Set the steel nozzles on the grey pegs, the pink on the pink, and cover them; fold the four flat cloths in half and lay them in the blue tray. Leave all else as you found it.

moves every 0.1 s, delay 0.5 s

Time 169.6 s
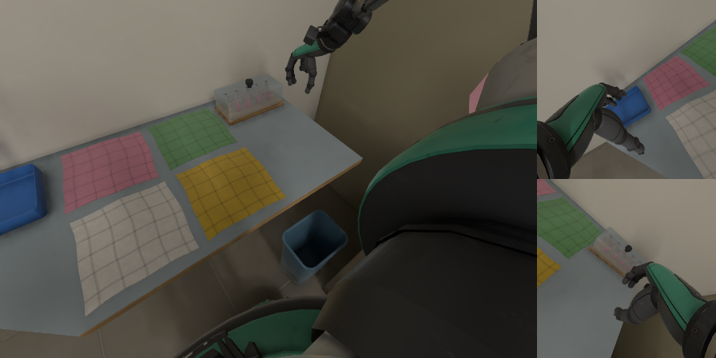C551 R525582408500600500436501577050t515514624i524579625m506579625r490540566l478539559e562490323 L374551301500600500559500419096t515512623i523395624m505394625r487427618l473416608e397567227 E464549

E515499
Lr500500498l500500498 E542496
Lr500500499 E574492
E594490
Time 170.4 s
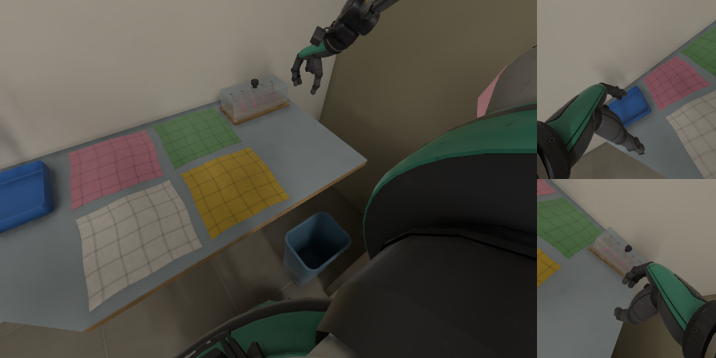C551 R533582407500600499440501580050t515514624i524579625m506579625r490540566l478539559e566490319 L377552307500600500555500416096t515512623i523394624m506394625r490460567l479461559e397567232 E467548

hold
hold
hold
hold
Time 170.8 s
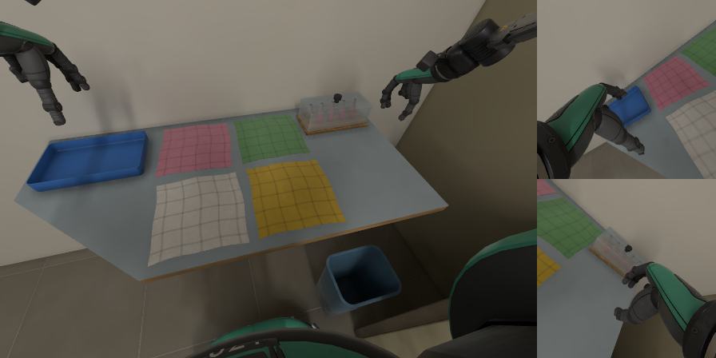C549 R593583383500600499472501596050t515514624i524579625m506579625r490540566l478539559e593491289 L412552344500600500522500402096t515512623i523394624m506394625r490460566l478461559e404567268 E488546

hold
R501499500
R505497500503501500500
R512495499506502500500
R519492498509503501500e515501484
R526491497512505501500e520503479
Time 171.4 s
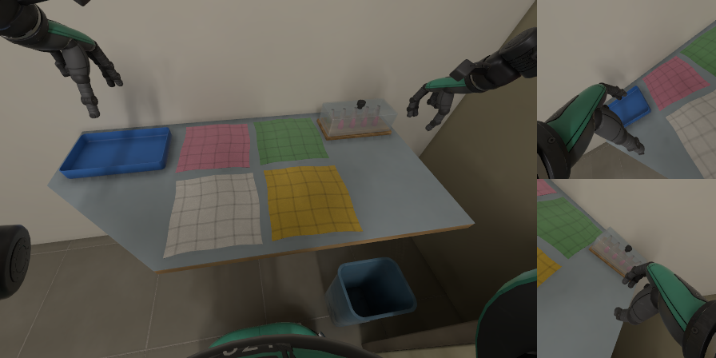C549 R602583377500600499478501598050t515514624i524579625m506579625r490540566l478539559e596491283 L419552349500600500516500401096t515512623i523394624m506394625r490460566l478461559e406567273 E491546

R530493494515507500500e525506473
R532497491515509499500e529511469
R531503488514510499500e530517467
R526510486512511499500
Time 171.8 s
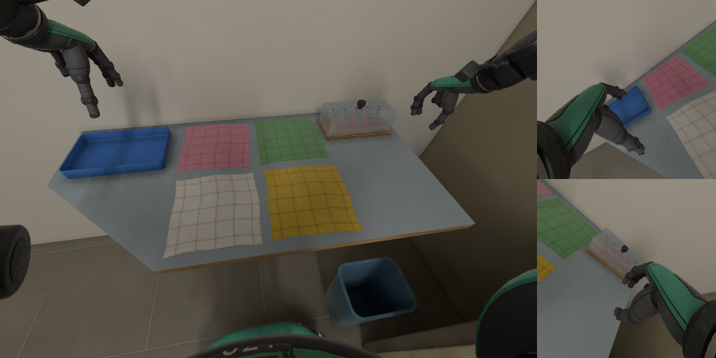C549 R605581377500600505480496598050t515514624i524579625m506579625r490540566l478539559e598491281 L419552349500600500516500401096t515512623i523394624m506394625r490460566l478461559e406567273 E491546

R517520483509512499500
R503529483504511499500e527539471
R486536483499509500500e523544477
R467541483493504501500e518548484
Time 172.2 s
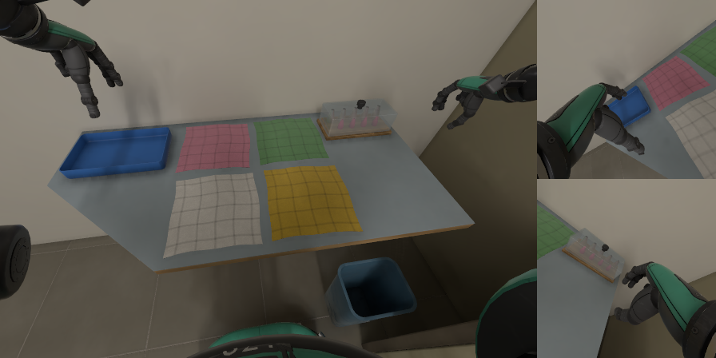C549 R618579375502596526491474596050t515514624i524579625m506579625r490540566l478539559e611495268 L419552349500600500516500401096t515512623i523394624m506394625r490460566l478461559e406567273 E491546

R449540485490499502500e512548493
R433536486488493502500e507548500
R423528485487487502500e502543508
R417518485487483502500e498540511
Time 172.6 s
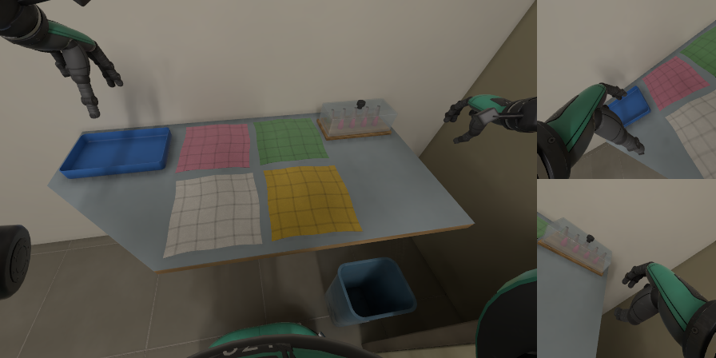C549 R622587370507594533505467594050t515514624i524579625m506579625r490540566l478539559e619505259 L419552349500600500516500401096t515512623i523394624m506394625r490460566l478461559e406567273 E491546

R420511483488481501500e495535515
R426502484490479500500e493528517
R436499484492480500500e492521518
R450497485494483500500
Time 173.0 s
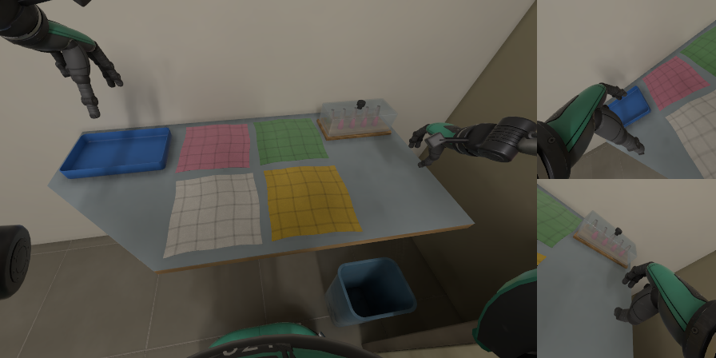C549 R596604362503598518499482598050t515514624i524579625m506579625r490540566l478539559e625529256 L419552349500600500516500401096t515512623i523394624m506394625r490460566l478461559e406567273 E491546

R466496488496488500500
R481497493498493500500
R493499497499497500500
hold
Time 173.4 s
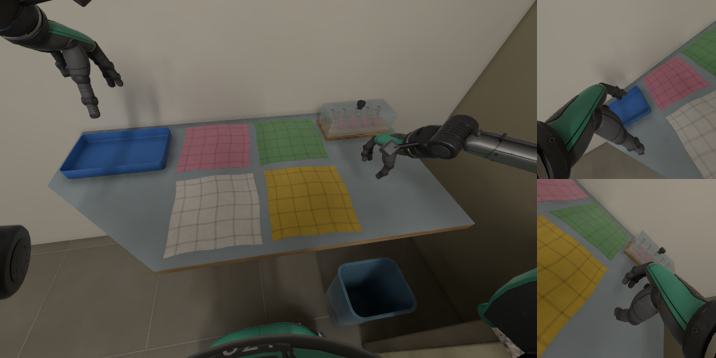C549 R568606355500600505475495597050t515514624i524579625m506579625r490540566l478539559e623539260 L419552349500600500516500401096t515512623i523394624m506394625r490460566l478461559e406567273 E491546

hold
hold
hold
hold
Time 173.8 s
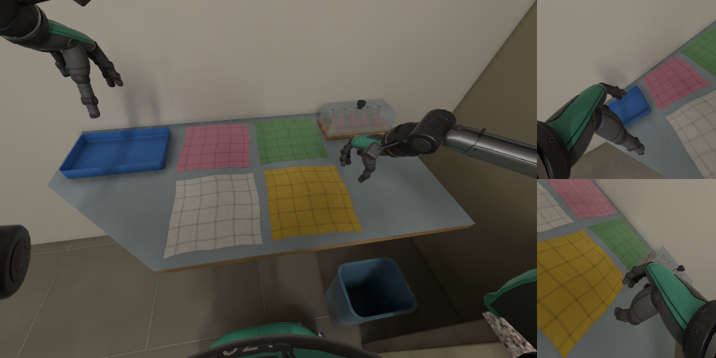C549 R556605351500600500461500592050t515514624i524579625m506579625r490540566l478539559e621544265 L419552349500600500516500401096t515512623i523394624m506394625r490460566l478461559e406567273 E491546

hold
R501500500
hold
R500500500
hold
Rt500501500i500499500 Li500502501
R500500500t500504500i500498500m500498500 L504502499t500494501i500509501m500506500
R500501500t501513499i499494500m500494499r500500498l501500499 L510506499500501500500t500489501i500514501m500512500
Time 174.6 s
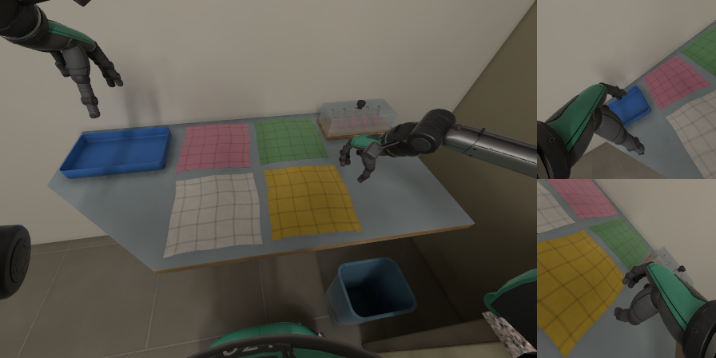C549 R556605351500600500460500592050t515514624i524579625m506579625r490540566l478539559e621544265 L419552349500600500516500401096t515512623i523394624m506394625r490460566l478461559e406567273 E491546

R500502500t500505500i500497500m500498500r500499500l501500500 L519512499500503500500t500488501i501512500m500512500
R500503500t500497500i500501500 L527517499500504500500t500487500i501510500m500512500
R500503499r500500501 L532521498500504500500t500488500i500511500m500512500
R499504499 L535523498500504500500t500487500i500511500m500512500
R499504499 L536523498500505500500t500498500i500499500m500504500
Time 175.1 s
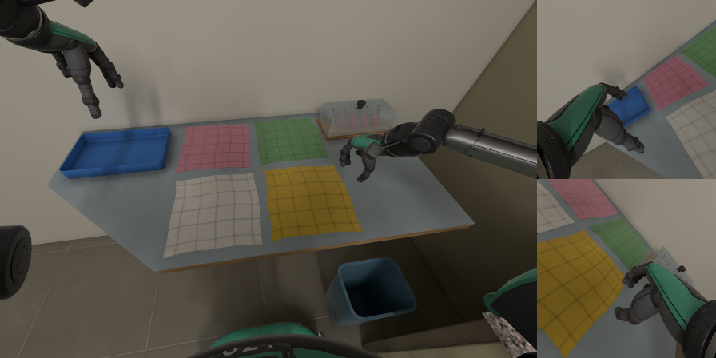C549 R556605351500600500460500592043t515519624i524576625m506577625r490541566l479539559e621544265 L421553349500600500515500401089t515506624i523404626m506400625r490460566l478461559e407568273 E491546

R499504500 L537524498500505500500t501486499i500505499m500506499r500499499l501500499
R500503500 L537524498500505499500t500499500i500504500m500503500r500499500l501500500
R500504500 L537524498500505499500t500497500m500505500
R500504500 L537524498500505500500t500487498i499507499m500508499r500500499l500500499
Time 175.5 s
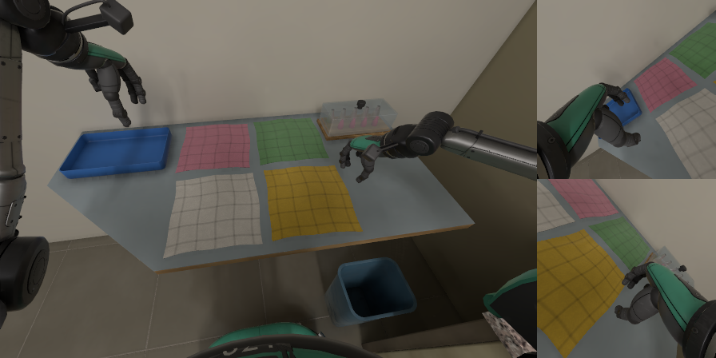C549 R556606351500600500460500592045t515517624i524577625m506577625r490540566l479539559e621544265 L433561349499600500510500400058t515490624i524419626m506416625r490460566l478461559e411574272 E491546

R499504500 L537524498500504500500t502471493i499513497m500514496r500500497l500500497
R499503499 L537524498500504500500t500502500i500498500m500499500r499500500l500500501
R499503499 L537524498500505500500r500500501l500500502
R500503500 L537524498501505500500r500500502l500500502
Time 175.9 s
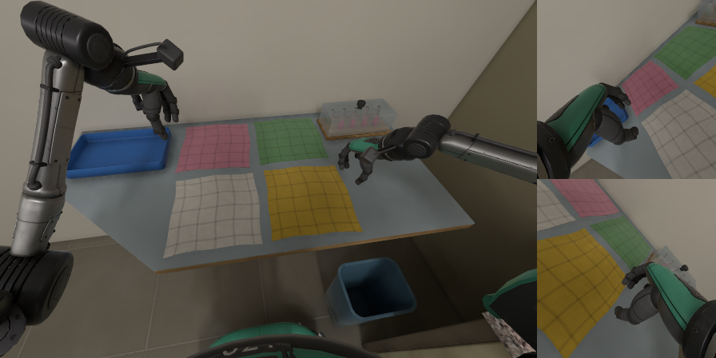C549 R556608351500600500460500592046t515516624i524577625m506577625r490540566l479539559e621545265 L446570348500600500504500400048t515484624i524422625m506421625r490460566l479461559e415578271 E491546

R500504500 L537524497501505499500
R500504500 L537524497500505499500e509505498
R499504499 L537523498500505500500e504500502
R499504500500501500500 L536524499500505500500e501496505
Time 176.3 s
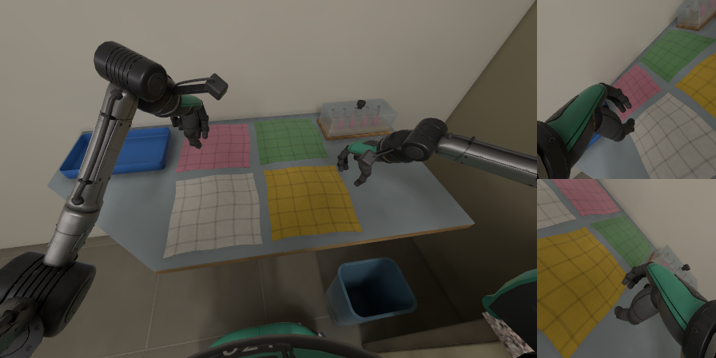C549 R555610351500600500461500592046t515516624i524577625m506577625r490540566l479539559e621546265 L463581347499600499496499400037t516477623i523425625m506425624r490460565l479461559e422583269 E491546

R499504500 L536524498500505499500e502496505
R500505500 L536524498500505499500e503495506
R500507499 L536525498501505499500e504495507
R500509499 L533528498501504500500
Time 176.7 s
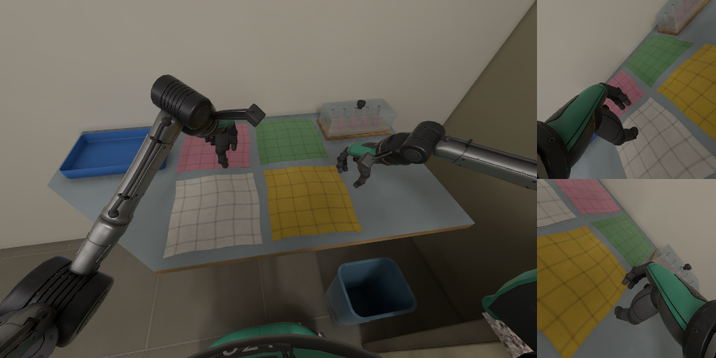C549 R555611351500600500461500592046t515516624i524577625m506577625r490540566l479539559e620546265 L478591347499600500489500401045t515483624i524422625m506423625r490460566l479461560e426585268 E491546

R499510500 L530532498
R499511500 L526533499500501499500
R500512500 L521534499
R500512499 L515530499
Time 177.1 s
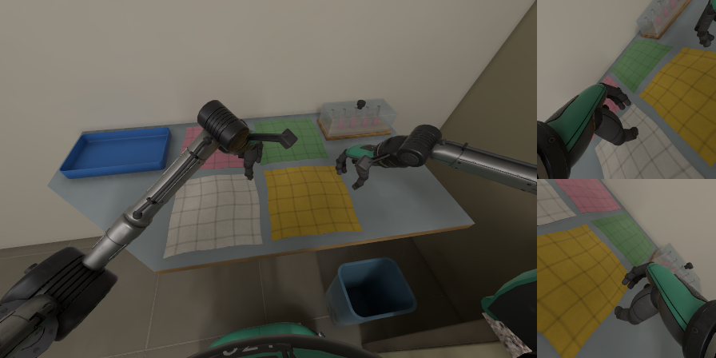C549 R555613351500600500461500592046t515516624i524577625m506577625r490540566l479539559e620547266 L491600346500600500483500401046t515483624i524422625m506423625r490460566l479461560e427584270 E491546

R500510499 L511523499
R500506500 L507514499
hold
R500500500 L500501500
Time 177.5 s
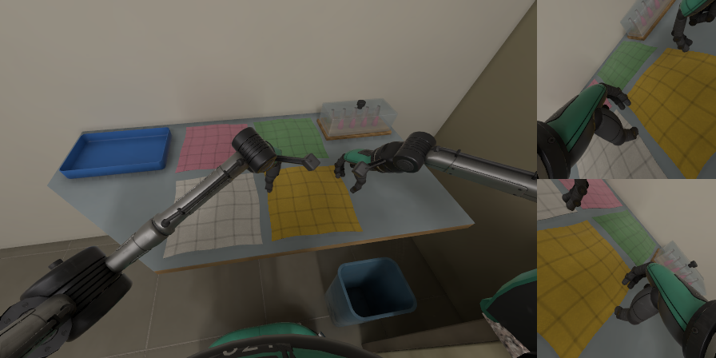C549 R555618351500600500461500592046t515516624i524577625m506577625r490540566l479539559e619549266 L503614346500600500480500402046t515483624i524422625m506423625r490460566l479461560e433586270 E491546

hold
hold
hold
hold
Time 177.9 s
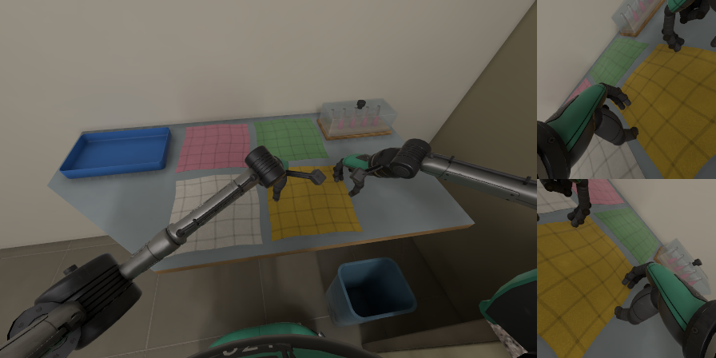C549 R555621351500600500461500592046t515516624i524577625m506577625r490540566l479539559e619551266 L506621345500600500480500402046t515483624i524422625m506423625r490460566l479461560e436587269 E491546

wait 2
R499507500 L499507500
R499515500 L499515501
R499519500 L499519501
R500516501 L500516501
R500511501 L500512500
R500507500 L500507500
R500505499 L500505500
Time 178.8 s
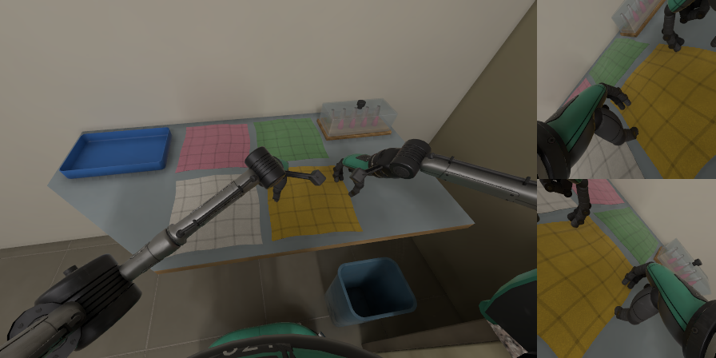C549 R555623351500600500461500592046t515516624i524577625m506577625r490540566l479539559e618552266 L506623346500600500480500402046t515483624i524422625m506423625r490460566l479461560e436588268 E491546

R500505499 L500504500
R500505499m500501500
L500502500
Lt500501500i500501500
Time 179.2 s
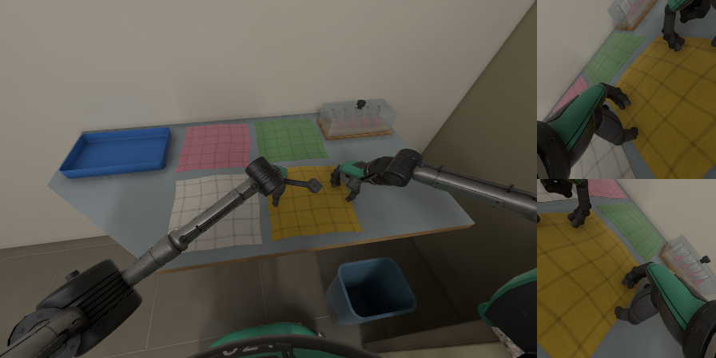C549 R555629351500600500461500592046t515516624i524577625m506577625r490540566l479539559e617555267 L506629346500600500480500402046t515483624i524422625m506423625r490460566l479461560e436589267 E491546

Rt500501501
hold
Rt500504500i500498500m500499500 Lt500496500i500502500m500501500
R500504499t501515497i500492499m500493498r500500498l500500498 Lt501485498i500507499m500506499r500500498l500500498
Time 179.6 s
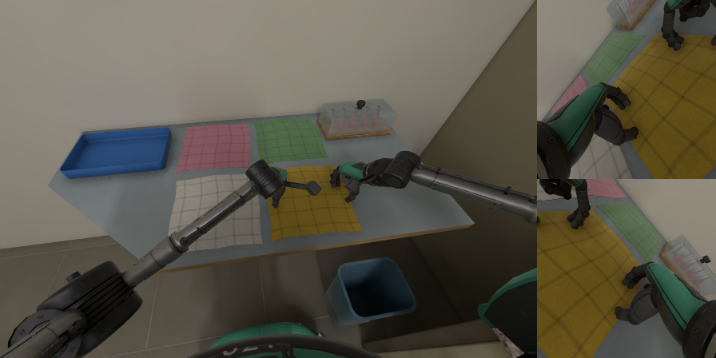C549 R555629352500600501461499592046t515516625i523577625m506577625r490540566l479539559e617555267 L506630346500600500480500402046t515483624i523422625m506423625r490460566l479461560e436589267 E491546

R500503499t502526494i499487498m500488497r500500497 Lt502475494i499512498m500511497r500500497
Rt502528492i499485497m500487496r500500497l500500497 Lt502472493i499514498m500513497r500500497l501500497
Rt501517495i499486497m500490498r500500497 Lt501484495i499512498m500509498r500500497
Rt499481505i501505501m500508503r500500502l500500502 Lt498519505i501496501m500493503r500500502l500500502
Rt498478507i502508503m500509504r500500502l500499503 Lt498523506i501493502m500492503r500500502l500500502
Ri502510503m500507503r500500502 Lt499518505i501491503
Rt499492501i501508502m500502501r500500502l500500501 Lt500507501i501493502m500498501r500500502l500500501
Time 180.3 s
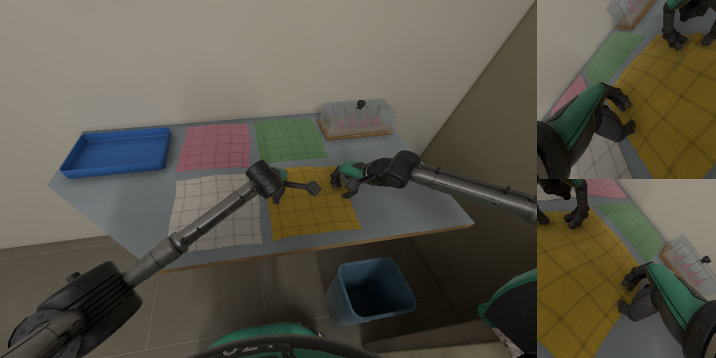C549 R554629351500600500461499592020t516535621i523571625m506568623r490540564l479539557e617555267 L506630346500600500480500402020t516465621i523429624m506431623r490460564l478460558e436589267 E491546

Rt500494501 Li501494501
Rt500494501i501507501m500502501 Lt500503501i501493501
Rt500494501i501508501
Rt500501500i500501500m500499500 Lt500498500i500501500m500501500
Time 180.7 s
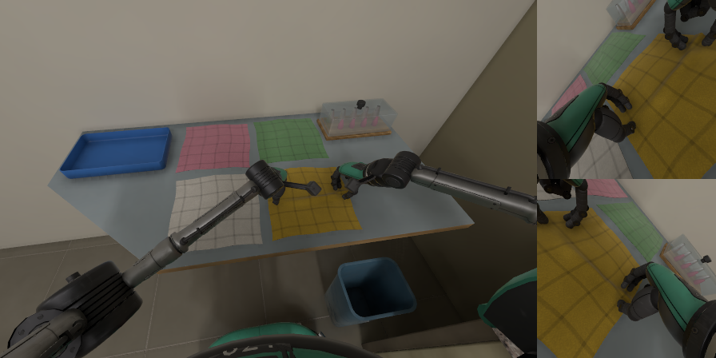C549 R555629351500600500461500592028t515526624i524569625m506571625r490540565l479539559e617555267 L506630346500600500480501402030t515475624i523431625m506429625r490460565l479461559e436589267 E491546

Rt501509498i500495499m500496499r500501498l500500499 Lt501489498i499507499m500506499r500500498l500500498
Rt501516496i499491498m500493498r500500497l501500497 Lt501481495i499512497m500509497r500500497
Rt501519495i499490498m500492497r500500497 Lt501483495m500508497r500500497l501500497
Rt501510497m500495498r500500497l501501497 Lt500494498i500507498m500504499r500500497
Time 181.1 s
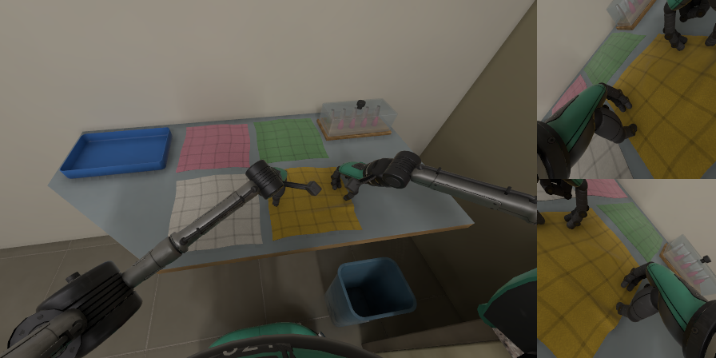C549 R555629351500600500461500592031t515524624i524570625m506571625r490540566l479539559e617555267 L506630346500600500480501402033t515477624i524430626m506429625r490460566l479461559e436589267 E491546

Rt499489503i500503501m500504502r500500503l500500503 Lt499513504i501495502m500496503r500500502l500500502
Rt499485505i501503502m500505503r500500502l500500502 Li501493502r500500502l500500502
Rt499489503i501501501m500502502r500500503l500500503 Lt499509503i500497502m500498502r500500503l500500503
Rt500502500m500499500 Li500498501
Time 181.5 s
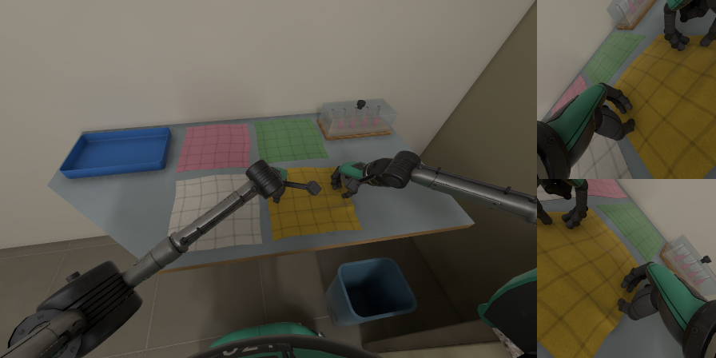C549 R554629351500600500461499592016t516535622i523568625m506565624r490540564l479539557e617555267 L506630346500600500480500402013t516463621i523435624m506436623r490460564l478461558e436589267 E491546

Rt501514497i499494499m500493498r500501498l500500499 Lt500500501i500501501m500502501
Rt502523492i499489497m499489496r500500497l500500497 Lt500494499i500502499m500502499
Rt502523491i498487496m499488496 Lt501484495i499507498m500507497r500500498l500500498
Rt501513495r500500497l501501497 Lt502477493i499510497m500510496r500500497
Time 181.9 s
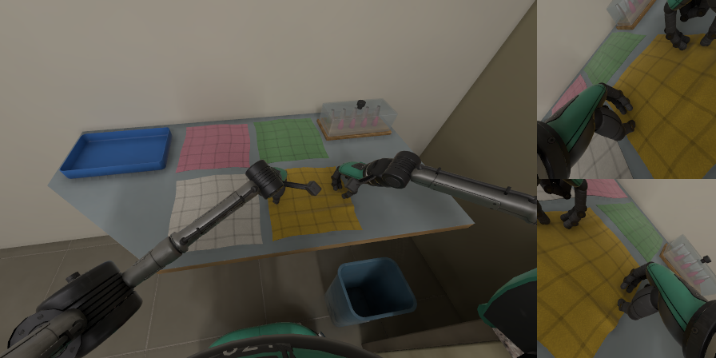C549 R555629351500600501461499592022t516529624i524566625m506566625r490540565l479539559e617555267 L506630346500600500480501402020t515470624i524435625m506435625r490460565l479461559e436589267 E491546

Rt500500501i499496499m500499500 Lt502484495i499507498m500506498l501500497
Rt499496503i500497500m501502502r500500497l501501498 Lt499513504i501496502m500494503r500500502l500500501
Rt499494503i500498500l500500498 Lt499515505i501496502m500494503l500500502
Rt499492503i500499500m500503502r499500500l501500500 Lt499512504i501496502m500496502
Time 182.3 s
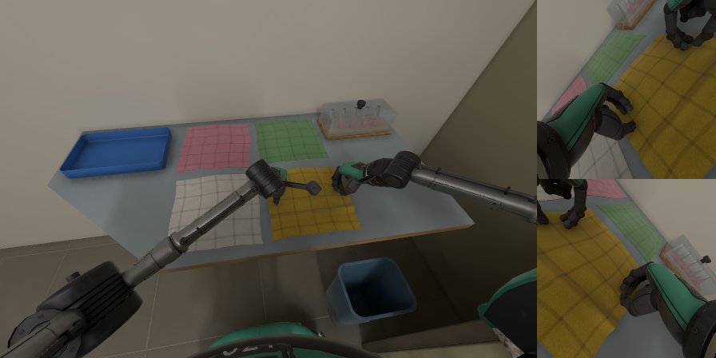C549 R555629351500600500461500592000t517550617i523559624m505556621r491540563l479539557e617555267 L506630346500600500480500402014t515467623i523438624m506438624r490460566l479461559e436589267 E491546

Rt499489504i500501501m500504502r499500503l500499502 Li501496501
Rt499494504i501499501m500499502r500500506l500499506 Lt500497501i501502501m500503501
Rt499497503
Rt499501501i501497501m500496501 Lt500496500i500504500m500504500
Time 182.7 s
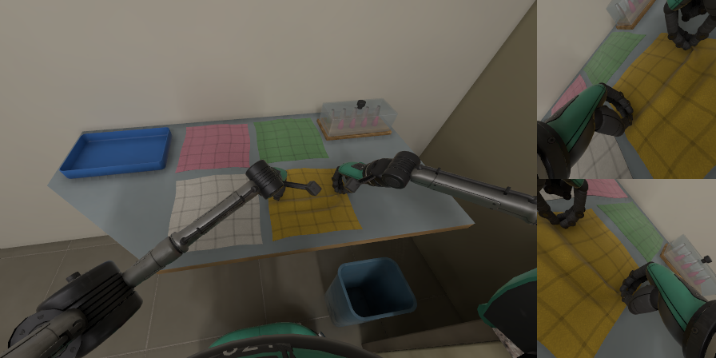C549 R554629351500600500461500592000t517547620i523559624m506556623r491540560l479540554e617555267 L506630346500600500480500402008t515463623i523441624m506440624r491460565l479461559e436589267 E491546

Rt499503500i500496500m500495500 Lt500494500i500506500m500506500
Rt499504500i500495500m500499499 Lt500494500i500506500
Rt500505500i500494500m500500499 Lt500499500i500506500m500506500
Rt500505500i500495500 Lt500499499i499506499m500506500
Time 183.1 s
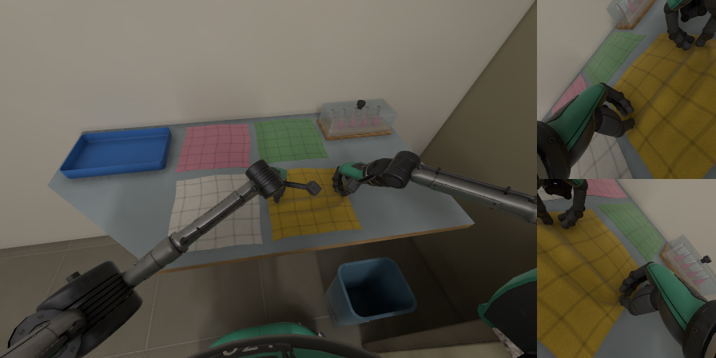C549 R555629351500600501461499592003t516540624i524558625m506557625r490540565l479539559e617555267 L506630346500600500480500402008t515464625i524442626m506441626r490460566l479461559e436589267 E491546

Ri499498499 Li499505499m500506500
Rt500505498i498495498m500497499 Lt501491498m500502499
Rt501515493i497489496m500492497r500500498l500500498 Lt502481494i498506498m499506496r500499498l500500498
Rt503525487i496485494m499488494r500500497 Lt503472488i496511495m499510493r500500497
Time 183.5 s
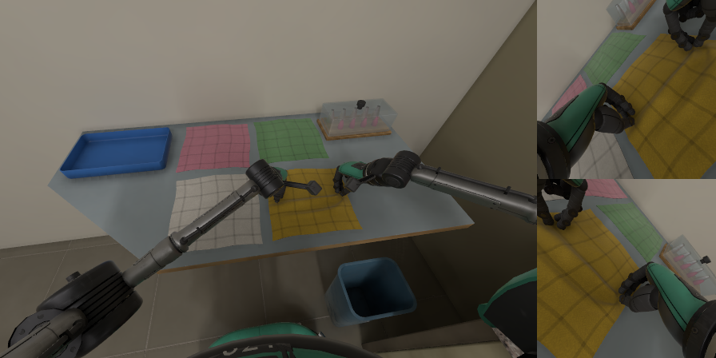C549 R555629352500600501461499592000t515542625i524554626m506556625r490540566l479539560e617555267 L506630346500600500480500402000t515462626i524448626m506447626r490460566l479461559e436589267 E491546

Rt503525487i496484493m499488494l501500497 Lt504470486i496513494m499511493l501500497
Rr500500497 Lr500500497
Rr500500497l501500498 Lr500500497l501499498
Rl500500498 Li501515493l500500498
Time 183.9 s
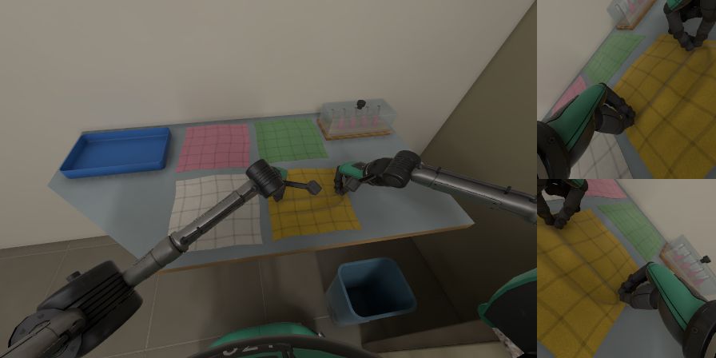C549 R555629351500600500461499592000t515546624i524552626m506554625r490540565l479539559e617555267 L506630346500600500480500402000t515460625i524452625m506451625r490460566l479461559e436589267 E491546

Rr500500497l500500498 Lr499500497l500500498
Rl500500498 Ll500500498
Rr499501497l500501498 Lr500499497l500499498
Rl500501498 Ll500499498
